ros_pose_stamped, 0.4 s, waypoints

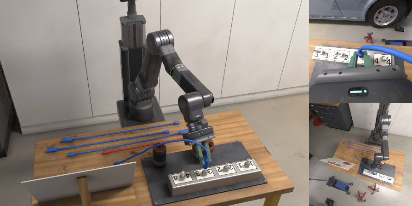R 757 108 135, 63 12 -77, 19 -98 0, 18. Base. Camera 1556 -281 1043, -78 19 -59, 23 97 0
pose: {position: {x: 0.7574, y: 0.1082, z: 0.1349}, orientation: {x: -0.936, y: -0.087, z: -0.340, w: 0.032}}
gripper: {position: 0.0177}
base: {forward: 0.0000, left: 0.0000, turn_left: 0.000}

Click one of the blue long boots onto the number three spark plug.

pose: {position: {x: 0.7573, y: 0.1081, z: 0.1051}, orientation: {x: -0.936, y: -0.088, z: -0.339, w: 0.032}}
gripper: {position: 0.0000}
base: {forward: 0.0000, left: 0.0001, turn_left: 0.000}
